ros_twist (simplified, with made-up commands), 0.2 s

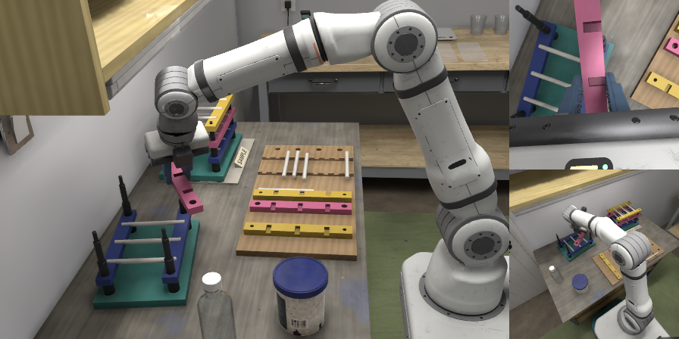R 629 -21 193, 22 -34 -92, -85 -53 0, 28. Base. Camera 307 855 706, 16 -86 -49, -99 -15 -6

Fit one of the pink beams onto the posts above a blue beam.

twist: {linear: {x: 0.209, y: 0.083, z: -0.001}, angular: {x: 0.08, y: 0.01, z: -0.66}}
gripper: {position: 0.000}
cmd_vel: {linear: {x: 0.000, y: 0.000}, angular: {z: 0.00}}
